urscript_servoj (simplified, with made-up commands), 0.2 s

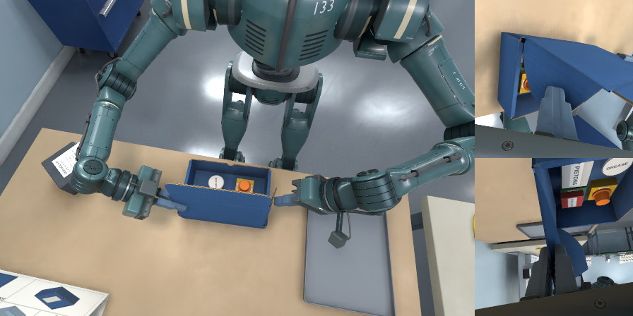R joints 36 43 -28 88 103 -82 105, 486 -179 172, 0 82 -57, -99 -6 -10, 6. L joints 63 45 -67 108 95 -62 56, 440 56 194, 2 -66 -75, 2 -75 66, 0. Torso joints 417. Base. Camera 599 -22 757, -41 -7 -91, -18 98 1
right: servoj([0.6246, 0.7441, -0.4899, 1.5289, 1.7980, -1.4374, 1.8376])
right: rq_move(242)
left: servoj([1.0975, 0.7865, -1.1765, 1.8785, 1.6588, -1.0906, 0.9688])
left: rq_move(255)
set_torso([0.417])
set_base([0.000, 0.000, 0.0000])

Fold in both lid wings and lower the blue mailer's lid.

right: servoj([0.5310, 0.7881, -0.4438, 1.6368, 1.7752, -1.3384, 1.7969])
right: rq_move(255)
left: servoj([1.0997, 0.7603, -1.2249, 1.9305, 1.6050, -1.0474, 1.0472])
